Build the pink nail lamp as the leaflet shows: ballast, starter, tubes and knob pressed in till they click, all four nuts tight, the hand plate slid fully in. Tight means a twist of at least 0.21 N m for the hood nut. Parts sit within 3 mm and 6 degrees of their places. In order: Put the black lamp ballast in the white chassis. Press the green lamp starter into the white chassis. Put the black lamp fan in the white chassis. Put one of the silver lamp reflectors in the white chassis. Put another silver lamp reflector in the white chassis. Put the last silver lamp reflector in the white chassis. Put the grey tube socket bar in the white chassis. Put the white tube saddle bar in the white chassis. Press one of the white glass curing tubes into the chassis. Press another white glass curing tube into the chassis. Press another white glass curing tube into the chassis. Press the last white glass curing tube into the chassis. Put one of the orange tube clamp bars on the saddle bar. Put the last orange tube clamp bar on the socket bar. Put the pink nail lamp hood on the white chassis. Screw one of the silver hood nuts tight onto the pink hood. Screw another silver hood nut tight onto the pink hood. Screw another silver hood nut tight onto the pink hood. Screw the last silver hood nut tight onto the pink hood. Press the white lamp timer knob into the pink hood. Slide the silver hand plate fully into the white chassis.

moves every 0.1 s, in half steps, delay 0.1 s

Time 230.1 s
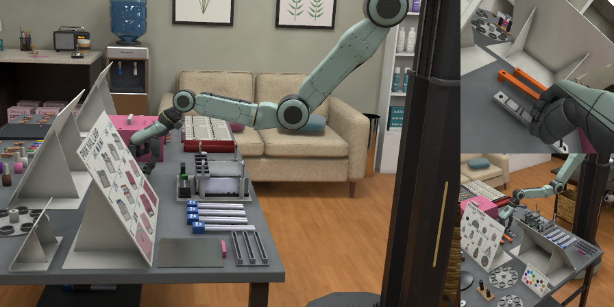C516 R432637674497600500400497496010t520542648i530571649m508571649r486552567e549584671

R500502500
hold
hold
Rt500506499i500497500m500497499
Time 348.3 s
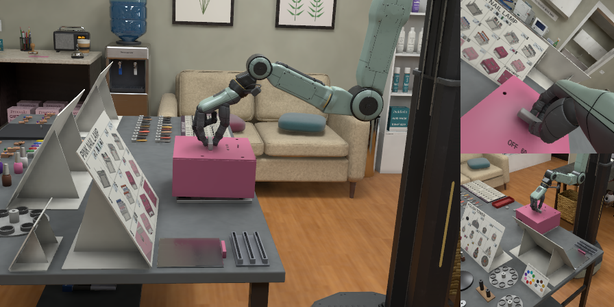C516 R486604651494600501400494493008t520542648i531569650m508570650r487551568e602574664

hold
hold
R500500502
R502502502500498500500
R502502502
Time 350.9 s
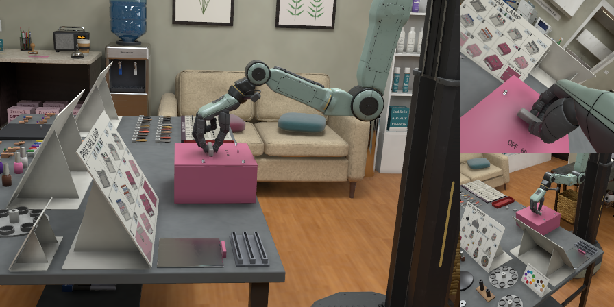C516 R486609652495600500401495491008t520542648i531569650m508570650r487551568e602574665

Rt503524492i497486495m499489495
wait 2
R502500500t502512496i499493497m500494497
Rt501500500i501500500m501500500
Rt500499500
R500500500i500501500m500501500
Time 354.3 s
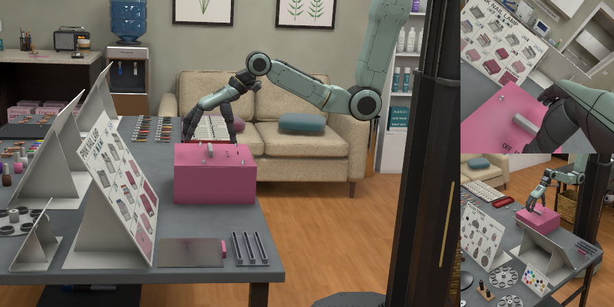C516 R486602651495600500401495491115t519487647i527625649m505626650r484624645e600573664

hold
R499500514500498500500t500507501i500494501m500497500r500496500
R499502530500496500500t500511501i500490501m500493500r500492500
R499504556500492500500t500513501i500489501m500490500r500490500
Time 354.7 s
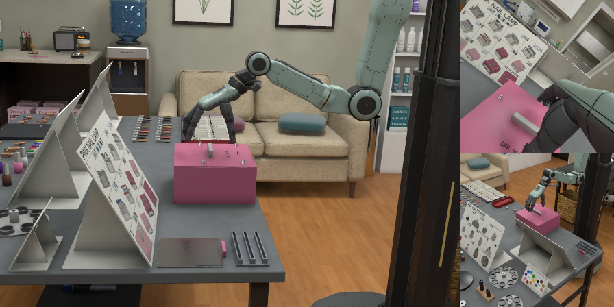C516 R486602655495600500401495489107t519494649i527619650m505623650r484622645e600573665

R498506580500490498500t500511500i500490500m500490500r500490500
R497510592500490498500t500511500i500490500m500490500r500490500
R496514598500488498500t500510500i500490500m500489500r500489500
R496516600502486498500t500511500i500490500m500489500r500489500
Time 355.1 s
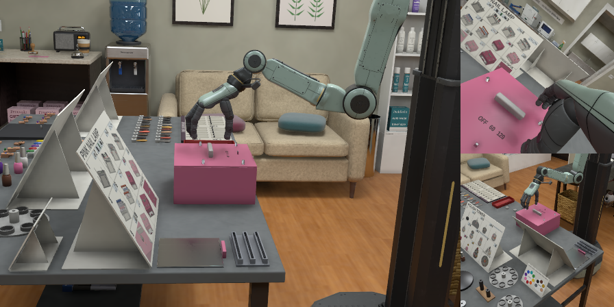C516 R486604672496600499402496482083t519507649i527607650m505611650r484610645e599573668

R496516600502488498500t500511500i500489500m500489500r500489500
R498520598502488498500t500510500i500489500m500489500r500490500
R496524598502488498500t500509500i500489500m500489500r500489500
R497528596500488498500t500508500i500495500m500489500r500489500
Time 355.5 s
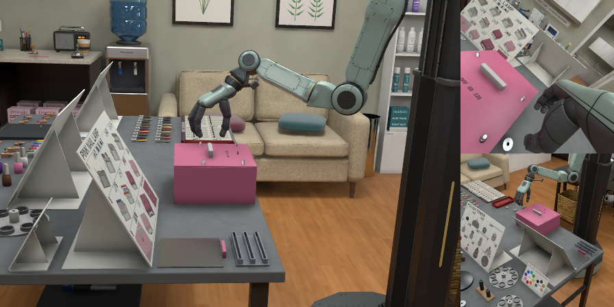C516 R485608694497600500404497471056t519519649i527593650m505596650r484596645e593572674

R497530594500488498500t500502500i500495500m500495500r500495500
R497534594502488498500t500502500i500496500m500495500r500496500
R497540590502488498500i500498500m500499500
R499550576502490498500t501509498i500494499m500496499
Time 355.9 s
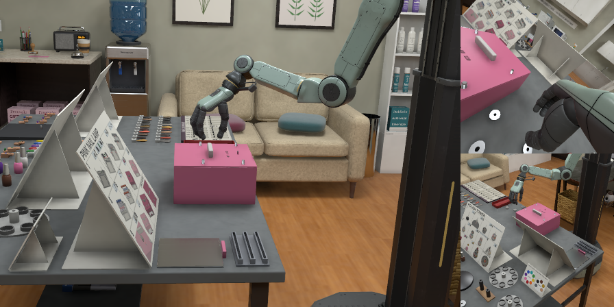C516 R484616715498600499408498462043t519524649i527586650m505588650r484587645e584568684

R498556560502492498500t500502500i500499500m500498500
R500554536t500505499i500497499
R500548518502498500500t499497501i500502500
R499534506
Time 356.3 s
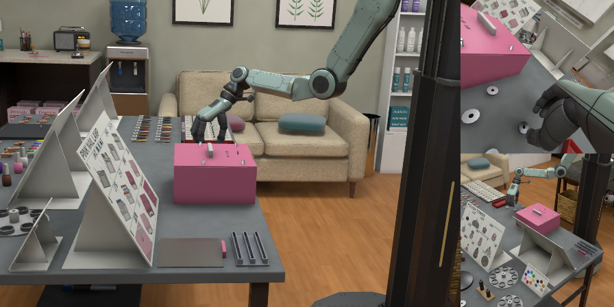C516 R484628727500600499410499457036t520529648i527583649m505585650r484586645e578564693

R500520500
R500510500t500499500
hold
hold
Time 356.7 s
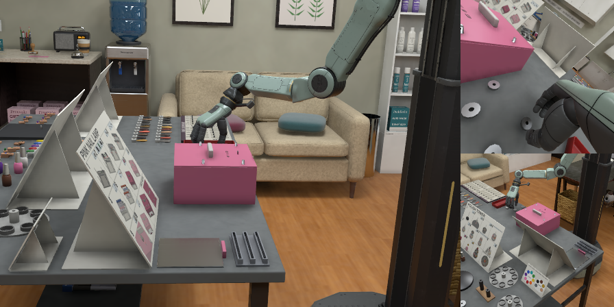C516 R484632727499600500410499457039t519527649i527585650m505585650r484586645e577563694

hold
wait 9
R503508494
R505518490
R507526489500500498500
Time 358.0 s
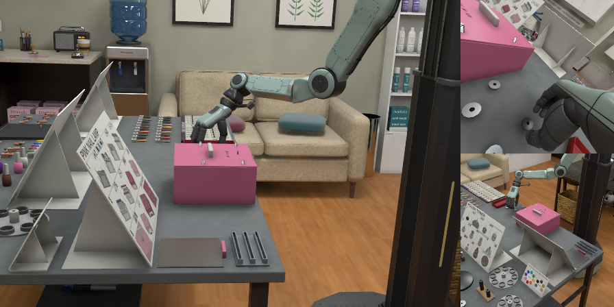C516 R484633727499600500410500457039t519527649i527585650m505585650r484586645e578563694

R505530490
R503526494
R500516500
R500506500
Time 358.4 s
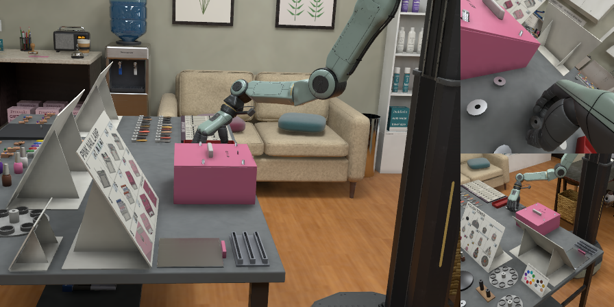C516 R485639725500600500410500457039t519527649i527585650m505585650r484586645e578563693

R500502500
Rt500502500i500499500m500498500r500499500
Rt500505500i500496500m500495500r500496500
Rm500495500
Rt500505500i500496500m500495500r500496500
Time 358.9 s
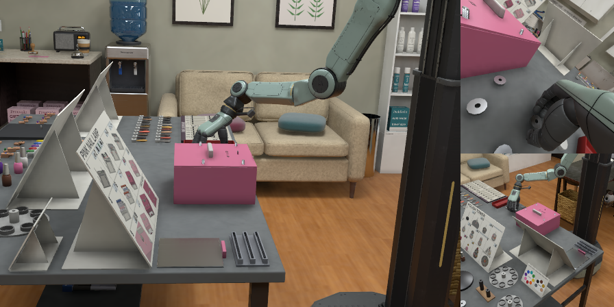C516 R485640725500600500410500457036t519529649i527584650m505583650r484585645e578563693

Rt500504500i500496500m500495500r500496500
Rt500504500i500496500m500495500r499496500
Rt500504500i500496500m500495500r499496500
Rt500499500i500496500m500499500r500496500
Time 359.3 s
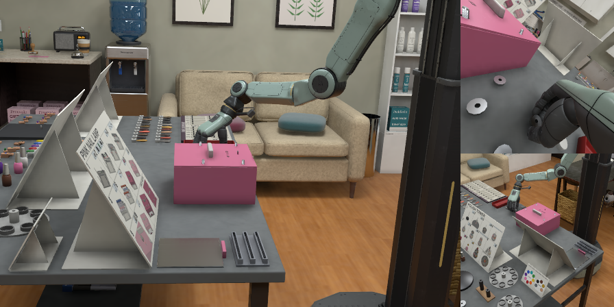C516 R485640725500600500410500457025t519534649i527578650m505577650r484580645e578563693

Rt500501499i501500500m500499499r500495500
Rt501507498i500498499m500498499r500494500
Rt501514497i500496499m500496499
Rt501516496i499493498m500495498
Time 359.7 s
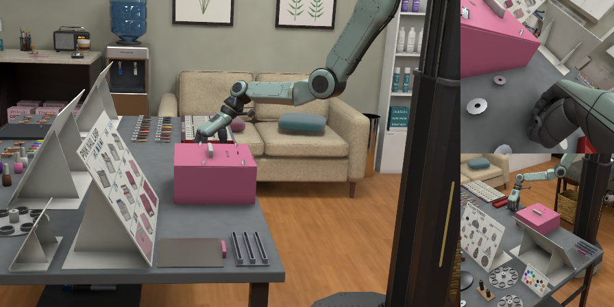C516 R485640725500600500410500457023t520534648i528577650m505576650r484574645e578563693

Ri500492498
R500498500i500491498m501493498
R500484498
R501468494500498500500
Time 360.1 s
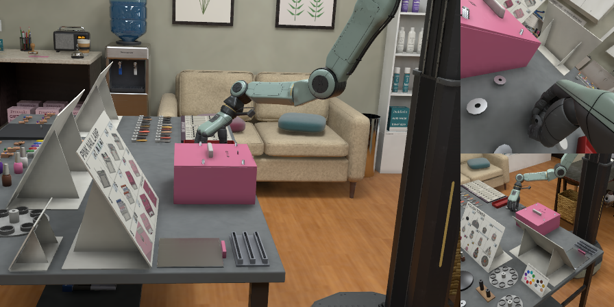C516 R485639725500600500410500457021t520537648i528577650m505576650r484571645e578563693

R497446474500494500500t501511498i499493498m500494498
R493428451500488500500t500510498i499494498
R489426431500482500500t501512497i499493498
R488434418500480500500t501514496
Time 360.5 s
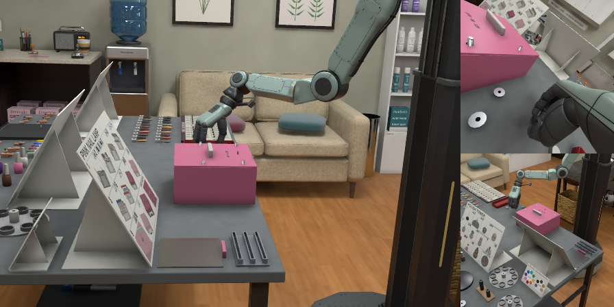C516 R485628719500600500412500453021t520536649i527576650m505575651r484571645e580565690

R486438412498478498500t501515496i500493498
R487440410498478498500i500492498
R485440410498478500500t501514496m501494497
R487442410498476500500
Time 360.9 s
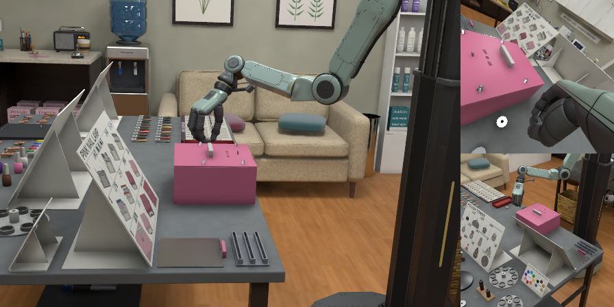C516 R482614701500600501421501439020t520536649i527576650m505575651r484571645e579566684

R488446414498478500500
R489458425498482500500
R490482439498484498500
R492504455498488498500
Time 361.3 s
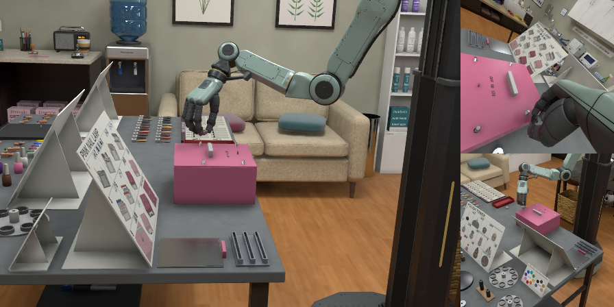C516 R479602682500600501431500427021t520536649i528576650m505576650r484571645e575565680

R496516476498494500500t501512497i499493498m500494498
R499516490t500509497i499495498m500495498
R500510498
hold
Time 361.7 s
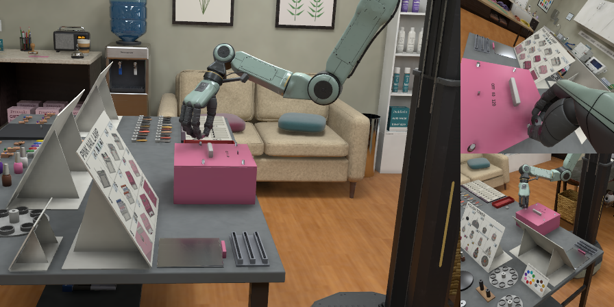C516 R478605675500600500436500423021t520536649i527576650m505576650r484571645e574565678

Rt501510498
Ri500495499
hold
hold
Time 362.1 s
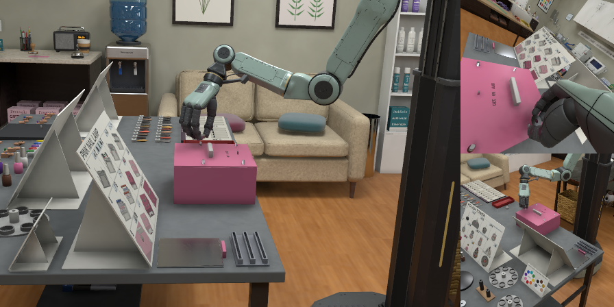C516 R478605675500600500436500423021t520536648i527577650m505575650r484571645e574565678

hold
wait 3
Rt500511497i500494498
hold
hold
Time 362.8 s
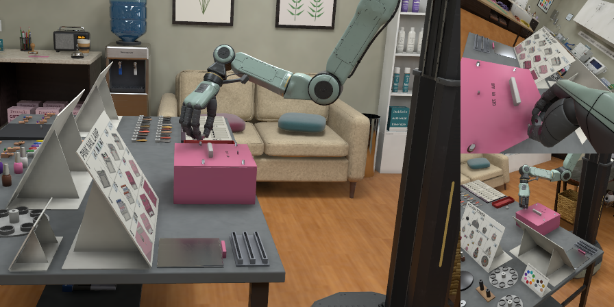C516 R478605675500600500436500423021t520536649i527576650m505575650r484571645e574565678

R502504500500500502500
R502508500
R502508500500500502500
R500506500
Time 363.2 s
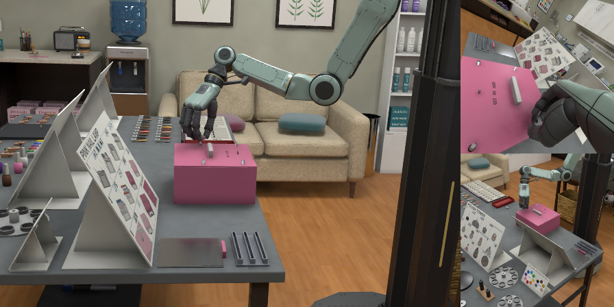C516 R478606676499600500436499423021t520536648i527576649m505576650r484571645e575565678

R498504500500500502500
R498502500
R500502498
R502502498
